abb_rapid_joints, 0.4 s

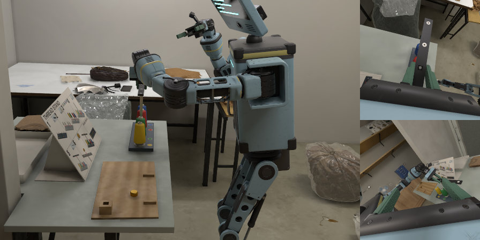R joints 34 59 31 125 -58 73 14, 325 -306 510, 48 87 -13, 77 -49 -41, 110. L joints 89 15 -69 79 -88 70 -23, 524 -66 269, 8 -63 -77, -99 -12 0, 25. Torso joints 511. Base. Camera 268 1682 724, 3 -94 -33, -100 -5 5
T_ROB_R: MoveAbsJ [34.2,59.1,30.9,125.0,-58.2,73.0,13.5], vmax, fine, tool0;
T_ROB_R: g_MoveTo 110.0;
T_ROB_L: MoveAbsJ [89.5,14.6,-68.7,78.7,-88.2,69.9,-23.2], vmax, fine, tool0;
T_ROB_L: g_MoveTo 25.4;
Set_torso [511.4];
Set_base [0.0,0.0,0.0];

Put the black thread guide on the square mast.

T_ROB_L: MoveAbsJ [88.5,14.7,-69.1,78.9,-88.7,69.0,-23.6], vmax, fine, tool0;
T_ROB_L: g_MoveTo 0.0;
